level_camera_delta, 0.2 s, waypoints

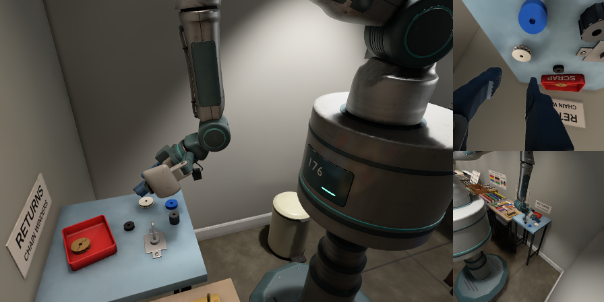R -207 426 550, -75 66 -5, 1 -7 -100, 49. Base. Camera 496, 2 49 87, 100 -3 0

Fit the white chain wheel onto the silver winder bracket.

R494521502
